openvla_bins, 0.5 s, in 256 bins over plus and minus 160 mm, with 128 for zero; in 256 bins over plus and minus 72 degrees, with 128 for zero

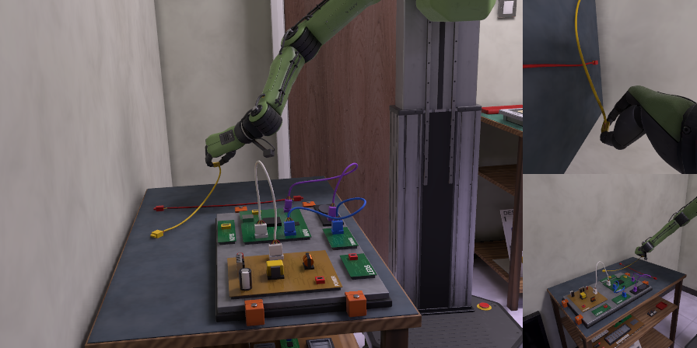R -130 -33 1612, -24 43 87, -94 11 -31, 6, tips 16 32 124, 18 60 126, 7 45 62, -10 43 56. Base. Camera 1271, -5 -96 -27

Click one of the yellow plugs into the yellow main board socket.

122 120 125 111 152 153 0 129 132 126 129 123 125 128 128 128 128 128 128 128 128 128
